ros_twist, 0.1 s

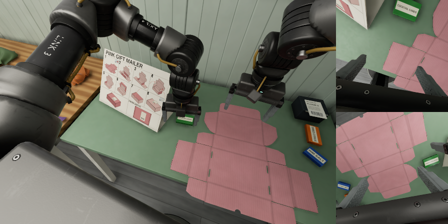R 525 -60 301, 0 0 -100, 0 100 0, 110. L 485 144 185, 0 0 -100, 27 -96 0, 110. Base. Head 25 50. Camera 122 31 695, 58 27 -77, 42 -91 0

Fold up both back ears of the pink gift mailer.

right_twist: {linear: {x: 0.004, y: 0.001, z: -0.006}, angular: {x: 0.00, y: 0.00, z: 0.00}}
right_gripper: {position: 0.110}
left_twist: {linear: {x: 0.000, y: 0.000, z: 0.000}, angular: {x: 0.00, y: 0.00, z: 0.00}}
left_gripper: {position: 0.110}
cmd_vel: {linear: {x: -0.002, y: 0.000}, angular: {z: -0.30}}
head: {pan: 0.00, tilt: 0.00}
